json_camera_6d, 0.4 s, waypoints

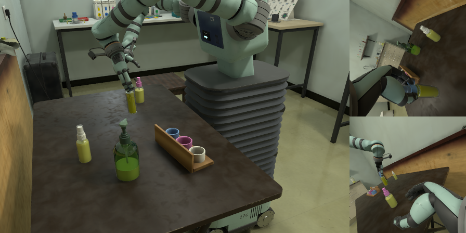R -202 -233 1370, 66 60 -45, -72 35 -60, 51, tips 13 7 104, 18 71 105, 3 71 106. L -159 -102 980, 32 80 50, -33 -40 85, 17, tips 13 -24 104, 20 -53 105, 5 -54 105. Base. Camera 1235, -1 -90 -44
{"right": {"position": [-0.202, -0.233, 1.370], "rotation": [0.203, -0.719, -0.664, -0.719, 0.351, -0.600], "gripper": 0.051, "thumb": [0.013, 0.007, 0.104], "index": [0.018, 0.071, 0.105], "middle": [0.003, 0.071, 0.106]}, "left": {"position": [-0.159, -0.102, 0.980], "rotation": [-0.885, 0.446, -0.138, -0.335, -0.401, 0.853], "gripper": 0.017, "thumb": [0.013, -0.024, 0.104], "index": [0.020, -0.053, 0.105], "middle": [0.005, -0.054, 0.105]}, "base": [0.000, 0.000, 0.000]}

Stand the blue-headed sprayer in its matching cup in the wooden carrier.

{"right": {"position": [-0.201, -0.233, 1.370], "rotation": [0.204, -0.719, -0.665, -0.719, 0.352, -0.600], "gripper": 0.051, "thumb": [0.013, 0.007, 0.104], "index": [0.018, 0.072, 0.105], "middle": [0.003, 0.071, 0.106]}, "left": {"position": [-0.139, -0.099, 0.965], "rotation": [-0.755, 0.547, -0.362, -0.594, -0.334, 0.732], "gripper": 0.002, "thumb": [0.014, -0.036, 0.100], "index": [0.019, -0.048, 0.104], "middle": [0.005, -0.048, 0.103]}, "base": [0.000, 0.000, 0.000]}
